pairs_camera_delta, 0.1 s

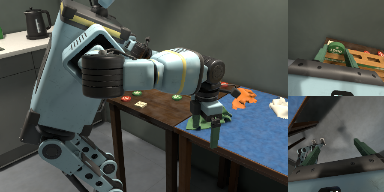R 185 115 893, 4 91 42, 27 39 -88, 110. L 103 -239 1805, 65 8 75, 71 27 -65, 53. Base. Camera 1442, -4 -91 -42

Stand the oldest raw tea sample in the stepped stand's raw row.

R: position x=+0 y=+0 z=+0 | L: position x=+0 y=+3 z=+1 grip=-11 | base forward=+0 left=+0 turn_left=+0.0
